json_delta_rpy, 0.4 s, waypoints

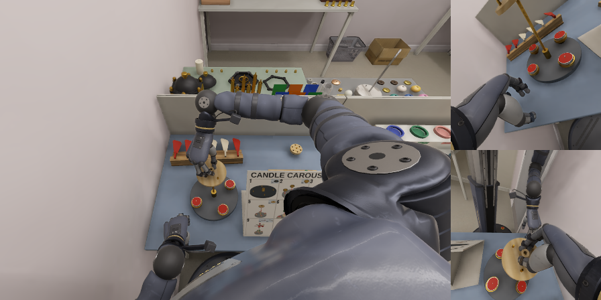R 386 -181 1011, -26 -10 -96, -42 91 2, 11, tips 15 30 124, 24 53 125, 6 58 125, -10 43 56, -22 41 51. L 308 -12 849, 0 0 -100, -91 42 0, 44, tips 15 -17 125, 24 -76 126, 6 -76 125, -10 -40 66, -22 -39 59. Base. Head -35 55. Camera 108 -42 1575, 46 -33 -82, -58 -81 0

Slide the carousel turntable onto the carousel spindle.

{"right": {"position": {"x": 0.5, "y": 0.2, "z": -59.2}, "rotation": {"roll": 0.0, "pitch": 0.1, "yaw": 0.0}, "grip": 0.00, "thumb": {"thumb_x": 1.0, "thumb_y": 12.0, "thumb_z": -3.0}, "index": {"index_x": -1.0, "index_y": -3.0, "index_z": -1.0}, "middle": {"middle_x": 0.2, "middle_y": -8.4, "middle_z": -3.2}, "ring": {"ring_x": -0.3, "ring_y": -0.5, "ring_z": 0.2}, "little": {"little_x": 0.7, "little_y": -0.8, "little_z": 0.8}}, "left": {"position": {"x": 0.1, "y": 0.0, "z": -0.1}, "grip": 0.47, "thumb": {"thumb_x": -0.1, "thumb_y": -0.1, "thumb_z": 0.0}, "index": {"index_x": 0.0, "index_y": 0.1, "index_z": 0.0}, "middle": {"middle_x": 0.0, "middle_y": -0.6, "middle_z": 0.2}, "ring": {"ring_x": 0.0, "ring_y": 0.0, "ring_z": -0.7}, "little": {"little_x": 0.2, "little_y": 0.0, "little_z": 0.1}}, "head": {"pan": 0.1, "tilt": 0.0}}
